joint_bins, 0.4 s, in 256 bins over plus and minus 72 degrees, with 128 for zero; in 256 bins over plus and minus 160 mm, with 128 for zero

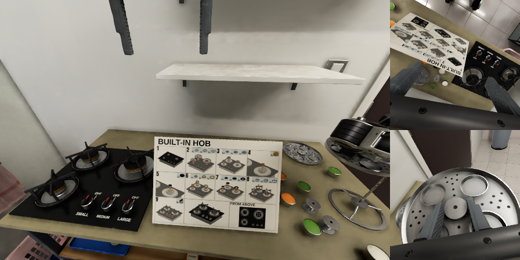R joints 49 83 -55 102 27 -91 -83, 419 -613 230, 21 -81 -55, -97 -24 0, 39. L joints 147 -2 -118 53 151 -106 49, 403 -5 534, 0 0 -100, 0 100 0, 110. Torso joints 466. Base. Camera 129 -13 542, 84 -12 -53, -14 -99 0

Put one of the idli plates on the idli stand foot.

123 135 127 127 135 119 142 1 128 128 128 128 128 128 128 255 128 128 128 128
